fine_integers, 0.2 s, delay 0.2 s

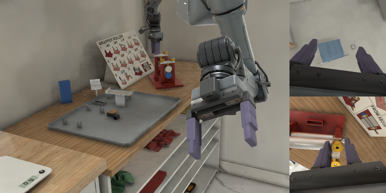R 88 -815 1013, 0 0 -100, 35 -94 0, 33. L 161 702 1208, 19 82 -54, -77 47 44, 94. Base. Camera 331 1212 1499, -8 -93 -35, -99 10 -4
8822,-81460,101307,-30893,-5646,-62,3309,16136,70243,120801,-9065,21683,10427,9400,0,0,0

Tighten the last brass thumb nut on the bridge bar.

8795,-81432,101371,-29571,-10582,-41,3309,16115,70251,120799,-9064,21681,10428,9400,5,1,-2
